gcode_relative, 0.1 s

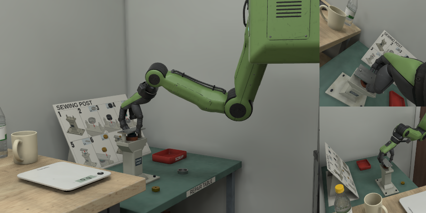R 520 -308 979, 1 -5 -100, 90 -44 3, 36, tips 15 21 124, 23 72 125, 6 72 125, -10 40 61. Base. Camera 161 1093 1265, 18 -97 -14, -98 -18 -2

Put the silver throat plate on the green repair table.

G91 G1 X0.0 Y-0.3 Z2.6 A0.0 B0.0 C0.0 S21.4
M100 (ring) 0.0 1.0 -2.0
